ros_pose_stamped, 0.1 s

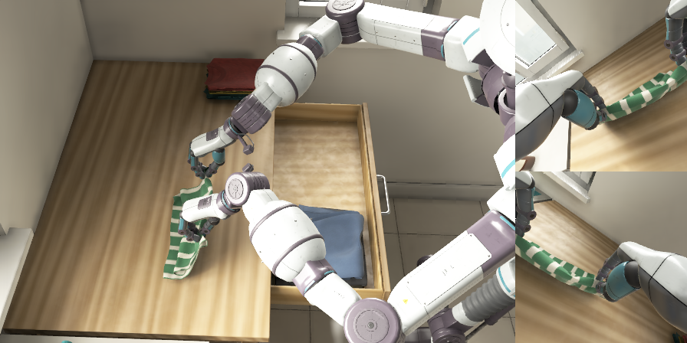R 810 -180 257, 6 0 -100, 100 -4 6, 0, tips 23 53 151, 30 70 153, 6 65 152. L 817 40 257, 5 -1 -100, -100 4 -5, 0, tips 23 -53 151, 30 -72 154, 6 -66 152. Base. Camera 682 1061 1618, -1 -67 -74, -100 1 1
right_pose: {position: {x: 0.8100, y: -0.1795, z: 0.2574}, orientation: {x: 0.721, y: 0.692, z: 0.020, w: 0.022}}
right_gripper: {position: 0.0000}
right_thumb: {thumb_x: 0.0229, thumb_y: 0.0534, thumb_z: 0.1506}
right_index: {index_x: 0.0305, index_y: 0.0698, index_z: 0.1535}
right_middle: {middle_x: 0.0055, middle_y: 0.0654, middle_z: 0.1519}
left_pose: {position: {x: 0.8166, y: 0.0403, z: 0.2574}, orientation: {x: -0.691, y: 0.722, z: -0.023, w: 0.016}}
left_gripper: {position: 0.0000}
left_thumb: {thumb_x: 0.0234, thumb_y: -0.0530, thumb_z: 0.1512}
left_index: {index_x: 0.0296, index_y: -0.0720, index_z: 0.1541}
left_middle: {middle_x: 0.0058, middle_y: -0.0657, middle_z: 0.1517}
base: {forward: 0.0000, left: 0.0000, turn_left: 0.000}

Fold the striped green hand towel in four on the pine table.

right_pose: {position: {x: 0.8259, y: -0.1783, z: 0.2783}, orientation: {x: 0.721, y: 0.692, z: 0.020, w: 0.022}}
right_thumb: {thumb_x: 0.0248, thumb_y: 0.0772, thumb_z: 0.1396}
right_index: {index_x: 0.0292, index_y: 0.0509, index_z: 0.1454}
right_middle: {middle_x: 0.0060, middle_y: 0.0605, middle_z: 0.1494}
left_pose: {position: {x: 0.8327, y: 0.0412, z: 0.2780}, orientation: {x: -0.694, y: 0.720, z: -0.023, w: 0.019}}
left_thumb: {thumb_x: 0.0256, thumb_y: -0.0788, thumb_z: 0.1391}
left_index: {index_x: 0.0290, index_y: -0.0517, index_z: 0.1459}
left_middle: {middle_x: 0.0062, middle_y: -0.0619, middle_z: 0.1499}
base: {forward: 0.0000, left: -0.0001, turn_left: 0.000}
